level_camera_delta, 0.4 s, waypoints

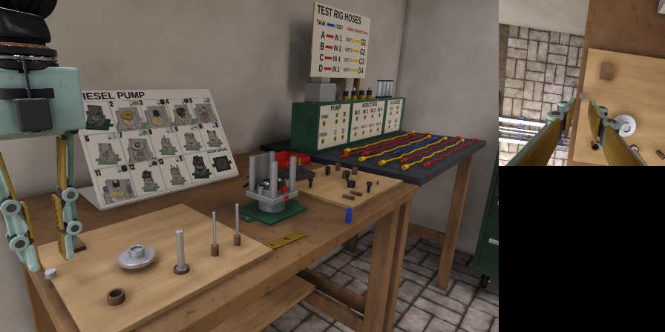R -280 226 398, 0 100 0, 72 0 70, 29. Camera 283, 0 26 97, 100 -1 0

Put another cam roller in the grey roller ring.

R500530500500500500500
